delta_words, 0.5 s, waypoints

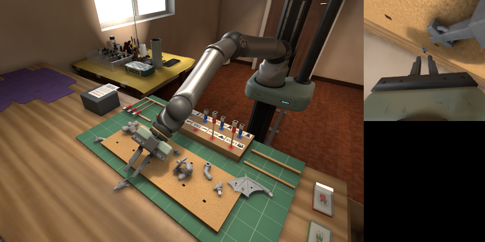R -142 444 342, -60 56 -58, 80 48 -36, 17. Base. Camera 491, 0 61 79, 100 0 0

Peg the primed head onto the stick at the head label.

R left 14 down 17 near 10 tipaway 5 cw 4 tipright 2 B500500500
